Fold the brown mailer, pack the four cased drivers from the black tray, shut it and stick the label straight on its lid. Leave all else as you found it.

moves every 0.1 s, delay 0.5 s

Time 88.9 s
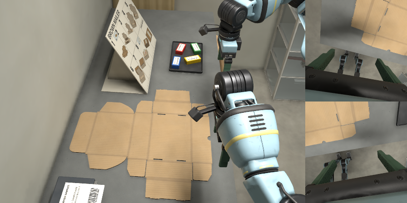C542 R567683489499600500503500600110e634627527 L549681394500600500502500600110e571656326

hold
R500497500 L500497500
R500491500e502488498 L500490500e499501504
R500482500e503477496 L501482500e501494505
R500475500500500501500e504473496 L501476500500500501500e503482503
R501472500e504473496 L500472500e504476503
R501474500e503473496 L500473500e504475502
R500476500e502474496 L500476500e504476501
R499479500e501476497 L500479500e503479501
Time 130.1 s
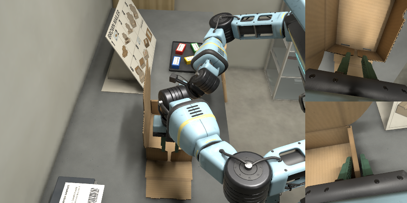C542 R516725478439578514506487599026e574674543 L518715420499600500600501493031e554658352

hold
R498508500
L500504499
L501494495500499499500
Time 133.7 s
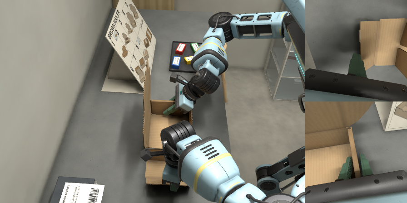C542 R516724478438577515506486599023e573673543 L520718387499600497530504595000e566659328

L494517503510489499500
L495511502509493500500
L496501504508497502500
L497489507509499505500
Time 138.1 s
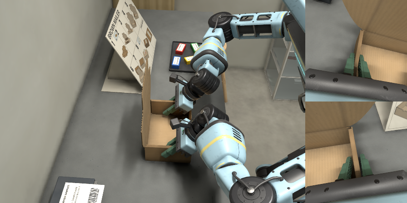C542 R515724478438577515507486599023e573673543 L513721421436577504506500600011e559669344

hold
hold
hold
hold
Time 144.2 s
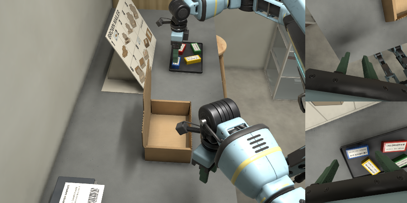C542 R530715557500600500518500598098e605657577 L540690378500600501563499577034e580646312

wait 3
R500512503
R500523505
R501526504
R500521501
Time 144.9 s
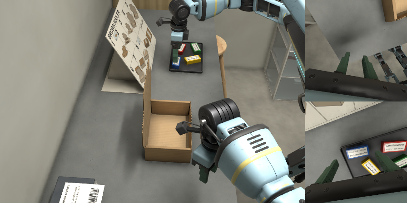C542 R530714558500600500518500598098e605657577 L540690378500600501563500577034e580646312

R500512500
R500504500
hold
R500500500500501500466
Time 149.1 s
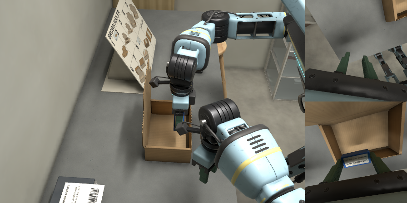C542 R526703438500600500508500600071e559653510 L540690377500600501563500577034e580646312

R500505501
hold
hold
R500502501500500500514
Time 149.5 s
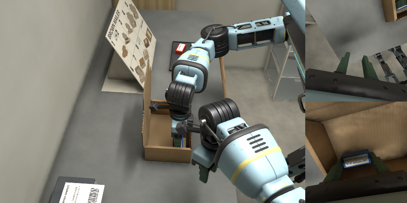C542 R526724436501600500507500600071e560665505 L540690378500600501563500577034e580646312

R500502501500500500510
hold
hold
R500491500
R500477500
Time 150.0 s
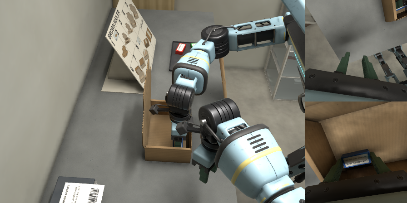C542 R526725436500600500507500600071e560666505 L540690378500600501563500577034e580646312

R500461506
R501450516500501500500
R502454532500502500500e500475533
R504470550500503500500e505483548
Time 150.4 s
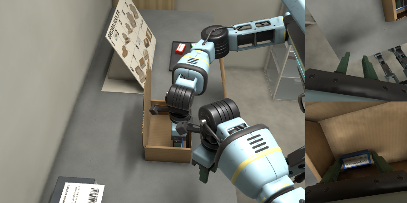C542 R526726436500600500507500600081e560666505 L540690378500600501563499577034e580646312

R505485563500503499500e512493558
R505495568500503499500e518499560
R506500569500504499517e523501558
R506502569500504499500e527501555
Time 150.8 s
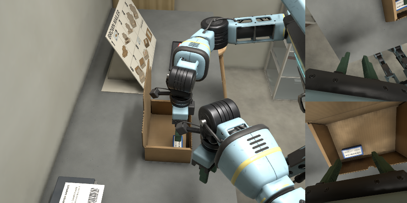C542 R526708441500600500508500600081e559659509 L540690377500600501563499577034e580646312

R506501569500503499500e530501551
R506501568501503499500e533499548
R505501568501504500500e535497544
R505500568500504500500
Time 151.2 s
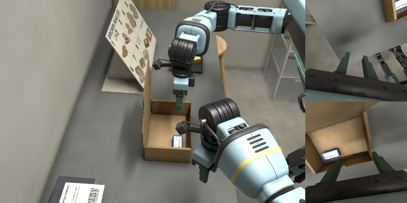C542 R528702468499600500512500599081e564655532 L540690378500600501563499577034e580646312

R505500568500503499500
R505500568500503499500
R505501568501504500500
R506501568501504500500e536494523
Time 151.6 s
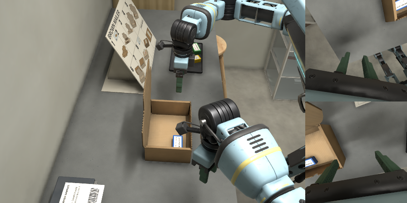C542 R530703497500600500518500598098e577655555 L540690378500600501563499577034e580646312

R505501568501503500500e531492518
R505500568500503500500
R505500568500504500500
R505500569501504500500
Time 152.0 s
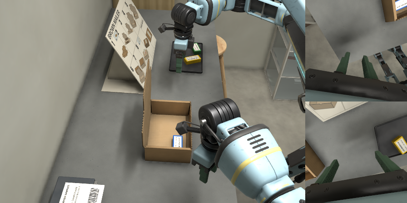C542 R533703527500600499523501597098e593654570 L540690378500600501563499577034e580646312

R505505565501503500500
R505515557501503500500
R503523541
R501527521
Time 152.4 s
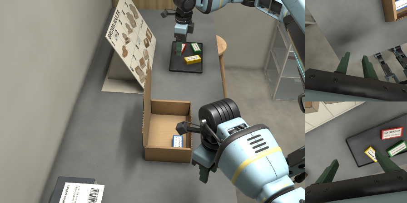C542 R535703556500600499527500596098e607652579 L540690378500600501563499577034e580646312

R500523506
hold
R500502499
hold
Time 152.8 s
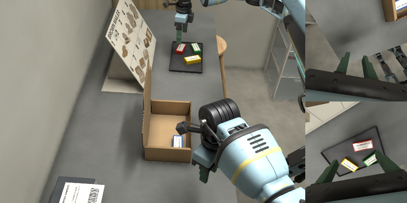C542 R537707582500600500532500595098e614653581 L540690378500600501563500577034e580646312

hold
R500512503
R500523505e498502499
R500526504
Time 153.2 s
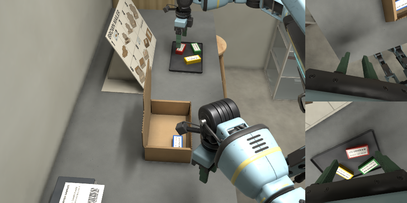C542 R537714585500600500532500595098e614655581 L540690378500600501563499577034e580646312

R499520502
R500512500
R500504499
hold
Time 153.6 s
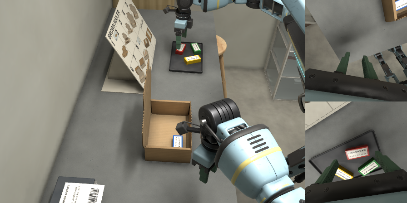C542 R537718586500600500532500595098e614656581 L540690378500600501563500577034e580646312

R500500500500500500466
hold
hold
hold
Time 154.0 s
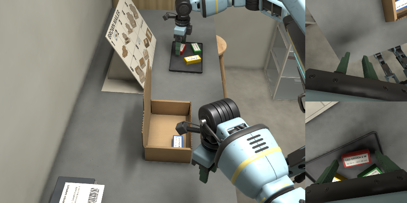C542 R537725587500600500532500595098e613657581 L540690378500600501563500577034e580646312

hold
hold
hold
R500500500500500500490
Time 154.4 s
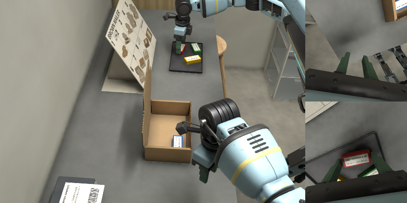C542 R537725587500600500532500595072e613657581 L540690378500600501563500577034e580646312

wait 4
R500485500
R500468499
R499452496
R499447489
R496455469500499500500
R494471450500497500500
R492487438500496500500e484497494
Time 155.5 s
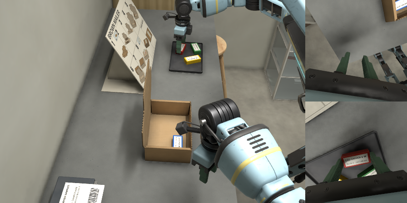C542 R537723587500600500532500595071e613657581 L540690378500600501563499577034e580646312

R492497434499496500500e480497492
R492501432499496500500
R492501433499496500500
R491498433499496500500
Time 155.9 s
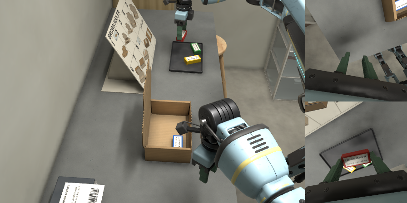C542 R537702580499600501532500595071e614652582 L540690378500600501563500577034e580646312

R490498434500496499500
R490498434500497499500e462500474
R490498433499497500500e463499471
R490497433499496500500e463500467
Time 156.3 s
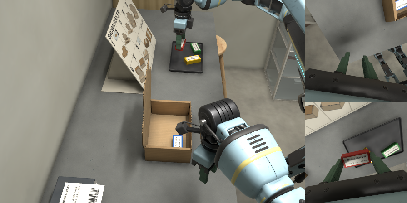C542 R533699553499600501526499597071e606651578 L540690378500600501563499577034e580646312

R490497434500496500500e463500462
R490497434500497500500e464500458
R489496434500497500500e466498454
R489497434500497500500e469499450
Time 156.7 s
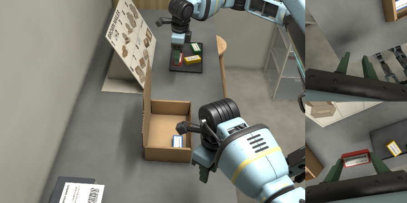C542 R529699524500600501521499598071e591653569 L540690378500600501563500577034e580646312

R488496434499497501500e473497448
R488497434499497501500e476496444
R488498435500497501500e480496441
R487500435500497501500e485497438
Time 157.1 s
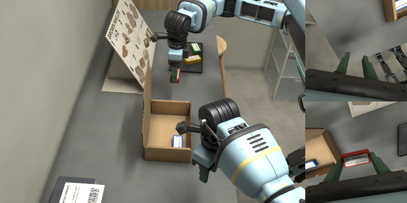C542 R525697495500600500516499599071e575652553 L540690378500600501563500577034e580646312

R488507438e491499440
R491527452500498501500
R494547469
R497556486
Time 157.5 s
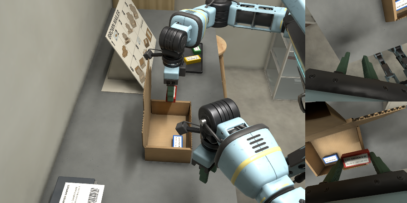C542 R520696467501600500511500599071e563651530 L540690378500600500563500577034e580646312

R499553497
R500542502
R500529502
R500514501
